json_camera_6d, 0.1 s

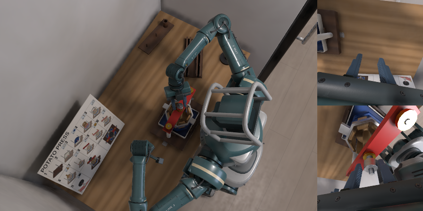R 97 0 1451, 14 68 72, 96 -26 5, 41. L -65 238 1399, 4 35 94, -63 74 -25, 39. Base. Camera 1607, -3 -34 -94
{"right": {"position": [0.097, 0.000, 1.451], "rotation": [-0.224, -0.687, 0.692, 0.964, -0.259, 0.055], "gripper": 0.041}, "left": {"position": [-0.065, 0.238, 1.399], "rotation": [0.778, 0.578, -0.247, -0.627, 0.738, -0.250], "gripper": 0.039}, "base": [0.000, 0.000, 0.000]}

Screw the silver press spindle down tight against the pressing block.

{"right": {"position": [0.098, -0.007, 1.432], "rotation": [-0.225, -0.687, 0.691, 0.964, -0.259, 0.056], "gripper": 0.041}, "left": {"position": [-0.065, 0.238, 1.399], "rotation": [0.778, 0.578, -0.247, -0.627, 0.738, -0.250], "gripper": 0.039}, "base": [0.000, 0.000, 0.000]}
